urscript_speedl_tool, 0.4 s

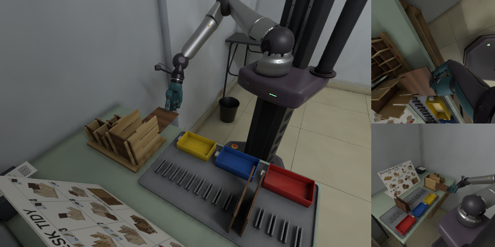R -111 493 666, -20 23 -95, -13 96 26, 0, tips 17 48 120, 21 63 126, 3 60 125, -10 40 66, -21 39 59. Base. Camera 558, -3 66 75, 100 5 0

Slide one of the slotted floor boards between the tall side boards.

speedl(in_tool([0.011, -0.006, 0.024, 0.00, 0.00, 0.00]), a=5)
rq_move(255)
set_thumb([0.000, 0.000, 0.000])
set_index([0.000, 0.000, 0.000])
set_middle([0.000, 0.000, 0.000])
set_ring([0.000, 0.000, 0.000])
set_little([0.000, 0.000, 0.000])
set_base([0.000, 0.000, 0.000])
